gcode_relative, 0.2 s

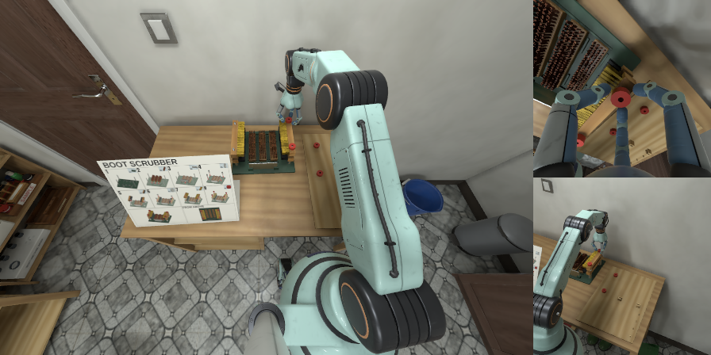R 656 107 145, 1 0 -100, 20 -98 0, 38, tips 0 -27 147, 23 13 147, -23 14 147. Base. Head 0 62. Camera 34 210 741, 47 0 -88, 0 -100 0

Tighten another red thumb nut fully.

G91 G1 X-0.1 Y-0.2 Z0.6 A-0.5 B0.1 C23.9 S38.5
